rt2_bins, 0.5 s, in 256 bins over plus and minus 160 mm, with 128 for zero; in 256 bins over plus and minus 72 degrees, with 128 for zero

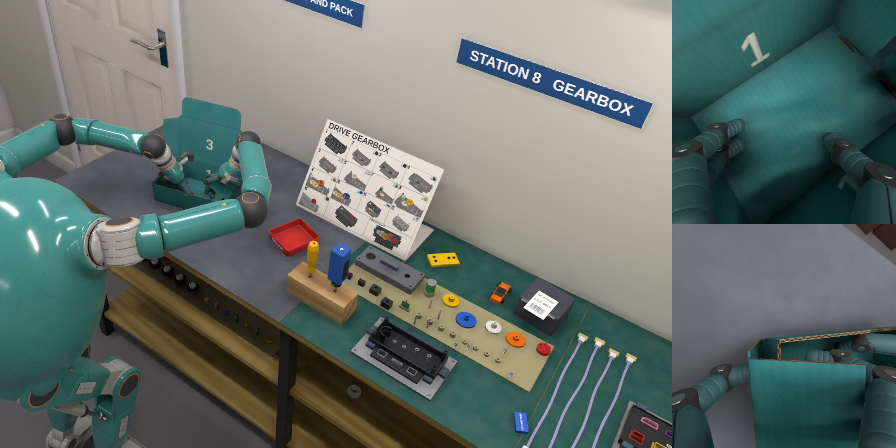R 550 -189 51, -22 31 -92, -14 93 35, 48, tips 0 -35 129, 12 27 130, -12 33 130. L 568 -50 22, 40 -17 -90, -48 -87 -5, 85, tips 0 52 145, 12 -50 147, -12 -51 147. Base. Camera -694 -1099 1273, 71 29 -64, 44 -89 9

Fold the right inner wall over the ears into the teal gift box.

0 127 120 103 95 149 129 184 128 130 128 128 126 127 128 125 127 128 128 128 128 128 128 113 128 128 128 128 128 128 128 128 128 128 128 128
